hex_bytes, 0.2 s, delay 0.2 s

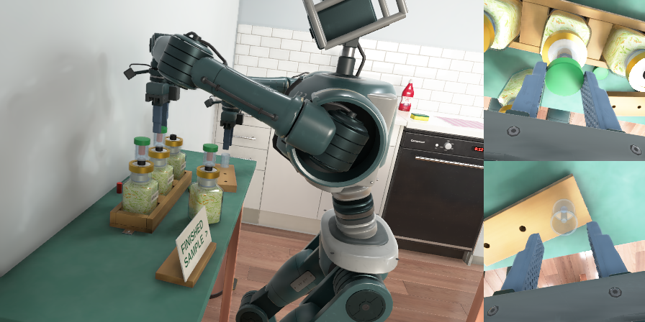R -7 376 1325, 1 100 0, 15 0 99, 46. L -190 265 1033, 1 100 0, 14 0 99, 37. Base. Camera 485, 4 31 95, 99 -11 0

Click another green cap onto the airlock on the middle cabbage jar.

80080080080080080094B7FB802813800800800C1C800800800
